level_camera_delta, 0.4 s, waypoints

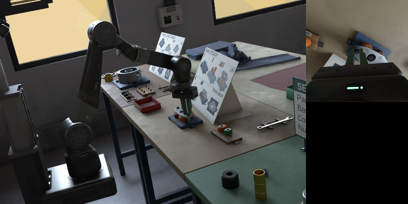R 54 630 1596, 0 100 0, -81 0 58, 15. Base. Camera 697, -6 33 94, 99 17 0

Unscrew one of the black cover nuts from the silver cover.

R500500500500478500486 B500500500
